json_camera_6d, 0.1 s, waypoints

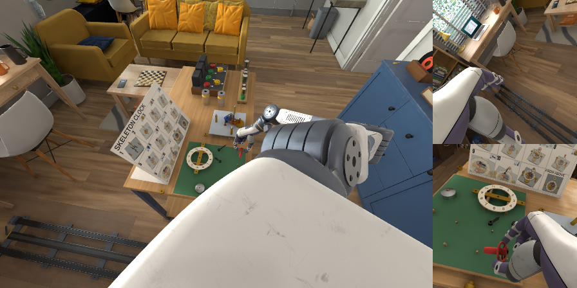R 123 26 817, -9 85 52, -95 -23 20, 18, tips 15 23 124, 15 69 126, 6 44 70, -10 41 62, -21 40 56. L -477 48 266, 0 57 82, 78 51 -36, 96, tips 15 12 123, 21 -106 124, 4 -106 125, -13 -107 122, -28 -104 102. Base. Head -52 55. Camera 768, 0 -57 -82
{"right": {"position": [0.123, 0.026, 0.817], "rotation": [-0.283, 0.477, -0.832, -0.954, -0.225, 0.196], "gripper": 0.018, "thumb": [0.015, 0.023, 0.124], "index": [0.015, 0.069, 0.126], "middle": [0.006, 0.044, 0.070], "ring": [-0.010, 0.041, 0.062], "little": [-0.021, 0.040, 0.056]}, "left": {"position": [-0.477, 0.048, 0.266], "rotation": [0.621, -0.642, 0.450, 0.784, 0.508, -0.357], "gripper": 0.096, "thumb": [0.015, 0.012, 0.123], "index": [0.021, -0.106, 0.124], "middle": [0.004, -0.106, 0.125], "ring": [-0.013, -0.107, 0.122], "little": [-0.028, -0.104, 0.102]}, "base": [0.000, 0.000, 0.000], "head": [-0.901, 0.959]}

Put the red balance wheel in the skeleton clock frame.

{"right": {"position": [0.122, 0.026, 0.815], "rotation": [-0.285, 0.495, -0.821, -0.954, -0.227, 0.194], "gripper": 0.004, "thumb": [0.015, 0.027, 0.124], "index": [0.015, 0.065, 0.125], "middle": [0.006, 0.043, 0.070], "ring": [-0.010, 0.041, 0.062], "little": [-0.021, 0.040, 0.056]}, "left": {"position": [-0.477, 0.048, 0.266], "rotation": [0.621, -0.642, 0.450, 0.784, 0.508, -0.357], "gripper": 0.096, "thumb": [0.015, 0.012, 0.123], "index": [0.021, -0.106, 0.124], "middle": [0.004, -0.106, 0.125], "ring": [-0.013, -0.107, 0.122], "little": [-0.028, -0.104, 0.102]}, "base": [0.000, 0.000, 0.001], "head": [-0.898, 0.960]}
